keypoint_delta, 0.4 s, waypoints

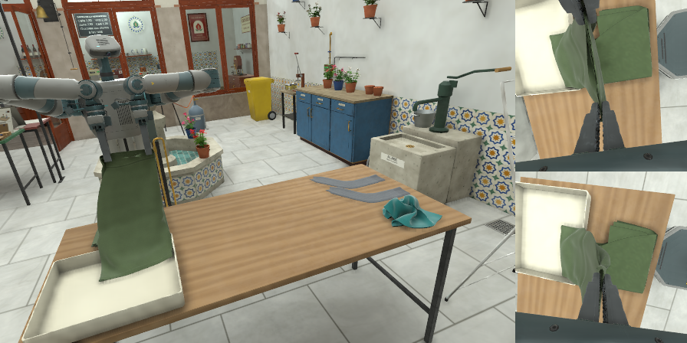R -609 361 1095, 6 99 -14, -36 15 92, 6. L -466 362 1149, 5 99 -15, -35 15 92, 6. Base. Camera 728, -3 39 92, 100 7 0

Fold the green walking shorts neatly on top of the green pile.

R498501501500501499497501507 L500501502498501507502501498 B500500500
